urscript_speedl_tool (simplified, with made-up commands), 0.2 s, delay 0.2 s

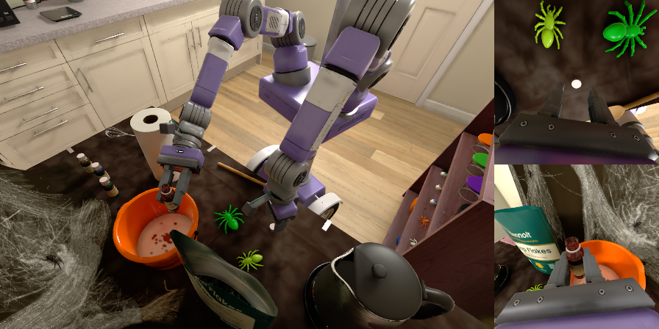R -169 448 287, -17 31 -94, -98 0 18, 27. L 86 590 311, 0 100 0, -33 0 94, 46. Camera 646, 1 75 66, 100 -1 0

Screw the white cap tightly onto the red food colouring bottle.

right: speedl(in_tool([-0.047, -0.120, -0.066, 0.46, 0.01, -0.15]), a=5)
right: rq_move(209)
left: speedl(in_tool([0.001, 0.002, 0.072, 0.04, -0.03, 0.01]), a=5)
left: rq_move(218)
